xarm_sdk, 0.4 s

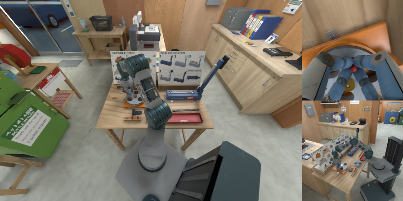R 554 -291 78, 0 -3 -100, -45 -89 3, 8, tips 0 -13 157, 14 0 157, 0 14 157, -12 0 157. Base. Head -52 50. Camera -12 103 746, 40 -50 -77, -78 -62 0
arm.set_servo_cartesian([553.9, -290.8, 78.2, 178.2, -0.8, -26.7])
arm.set_gripper_position(41)
arm.move_thumb(0.0, -12.6, 156.8)
arm.move_index(14.4, 0.0, 156.9)
arm.move_middle(0.0, 14.2, 156.7)
arm.move_ring(-12.3, 0.0, 157.3)
base.move(0.0, 0.0, 0.0)
head.move(-51.7, 50.1)

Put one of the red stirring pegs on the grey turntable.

arm.set_servo_cartesian([554.4, -290.6, 77.9, 178.2, -0.8, -26.7])
arm.set_gripper_position(81)
arm.move_thumb(0.0, -17.5, 156.9)
arm.move_index(18.8, 0.0, 157.1)
arm.move_middle(0.0, 18.7, 156.8)
arm.move_ring(-16.9, 0.0, 157.6)
head.move(-51.5, 50.0)
